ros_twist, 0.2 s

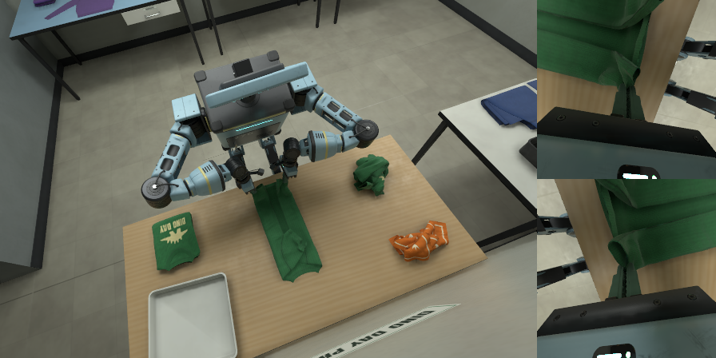R 326 -85 78, 10 21 -97, 99 0 10, 3. L 323 76 75, 12 -20 -97, -99 -2 -12, 3. Base. Camera 876 -114 1131, -48 10 -87, 32 95 -7

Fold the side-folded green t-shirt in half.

right_twist: {linear: {x: 0.109, y: 0.001, z: 0.159}, angular: {x: 0.01, y: -0.10, z: -0.04}}
right_gripper: {position: 0.000}
left_twist: {linear: {x: 0.111, y: 0.001, z: 0.159}, angular: {x: 0.00, y: -0.09, z: -0.01}}
left_gripper: {position: 0.000}
cmd_vel: {linear: {x: 0.000, y: 0.000}, angular: {z: 0.00}}
